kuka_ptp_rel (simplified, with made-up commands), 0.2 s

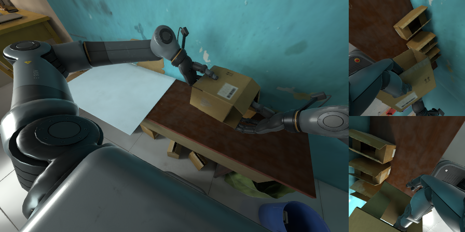R joints 35 83 -42 120 -72 48 -38, 475 -84 772, 31 93 -19, -6 -19 -98, 96, tips 17 -13 122, 29 105 124, 6 107 125, -18 107 121. L joints 58 83 -62 109 -43 50 -74, 507 61 855, 2 -100 -2, -13 -2 99, 0, tips 17 -41 123, 24 -54 124, 6 -53 125, -13 -51 121. Torso joints 395. Camera 114 31 1138, 51 25 -82, 44 -90 0

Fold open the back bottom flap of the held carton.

R: PTP_REL {A1 1.97, A2 -1.27, A3 -2.20, A4 0.66, A5 -5.04, A6 -0.46, A7 6.56}
L: PTP_REL {A1 0.04, A2 -0.01, A3 -0.01, A4 0.02, A5 -0.04, A6 -0.01, A7 0.06}
